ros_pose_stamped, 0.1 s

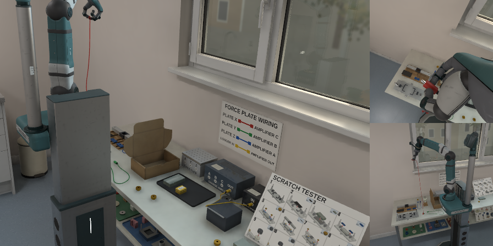R 382 -271 805, 41 32 -85, -5 -93 -38, 3, tips 18 34 106, 19 58 107, 7 45 63. Base. Camera -1489 570 1012, 72 -59 -36, -62 -79 6
pose: {position: {x: 0.3820, y: -0.2705, z: 0.8049}, orientation: {x: -0.960, y: 0.065, z: -0.203, w: 0.182}}
gripper: {position: 0.0026}
thumb: {thumb_x: 0.0184, thumb_y: 0.0336, thumb_z: 0.1063}
index: {index_x: 0.0188, index_y: 0.0579, index_z: 0.1073}
middle: {middle_x: 0.0067, middle_y: 0.0447, middle_z: 0.0631}
base: {forward: 0.0000, left: 0.0000, turn_left: 0.000}

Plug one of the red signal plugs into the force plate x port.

pose: {position: {x: 0.3819, y: -0.2706, z: 0.8049}, orientation: {x: -0.960, y: 0.065, z: -0.203, w: 0.182}}
gripper: {position: 0.0000}
thumb: {thumb_x: 0.0186, thumb_y: 0.0373, thumb_z: 0.1050}
index: {index_x: 0.0194, index_y: 0.0537, index_z: 0.1052}
middle: {middle_x: 0.0067, middle_y: 0.0444, middle_z: 0.0635}
base: {forward: 0.0002, left: 0.0000, turn_left: 0.000}
